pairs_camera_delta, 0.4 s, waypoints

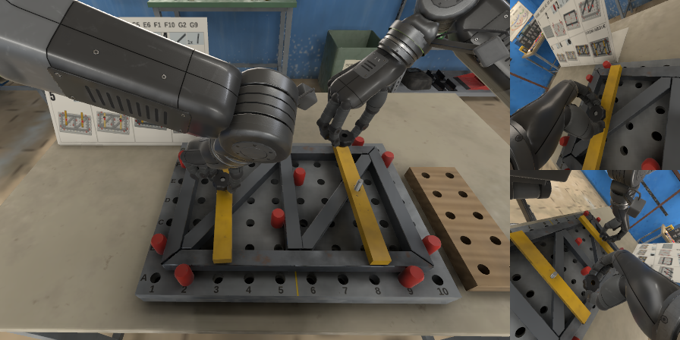R 165 -65 440, 0 66 75, -94 25 -21, 28, tips 15 26 124, 24 69 125, 6 68 125, -10 42 56, -22 42 51. L -57 18 436, 0 67 74, 70 53 -48, 28, tips 15 -25 124, 24 -68 125, 7 -69 125, -10 -43 56, -22 -42 50. Base. Head 0 41. Camera 442, 0 -67 -74

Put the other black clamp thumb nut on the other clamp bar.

R: position x=+23 y=+45 z=-30 rotation rx=-0.8 ry=-11.1 rz=-12.1 grip=-15 thumb thumb_x=+1 thumb_y=+24 thumb_z=-8 index index_x=-2 index_y=-13 index_z=-3 middle middle_x=+0 middle_y=-11 middle_z=-4 ring ring_x=+0 ring_y=+1 ring_z=+0 little little_x=+1 little_y=+0 little_z=+0 | L: position x=+0 y=+1 z=+0 rotation rx=+0.0 ry=+0.0 rz=+0.0 grip=-15 thumb thumb_x=+1 thumb_y=-23 thumb_z=-7 index index_x=-2 index_y=+13 index_z=-4 middle middle_x=+0 middle_y=+11 middle_z=-4 ring ring_x=+0 ring_y=+0 ring_z=+0 little little_x=+0 little_y=+0 little_z=+0 | base forward=+0 left=+0 turn_left=+0.0 | head pan=+0.1 tilt=+0.0
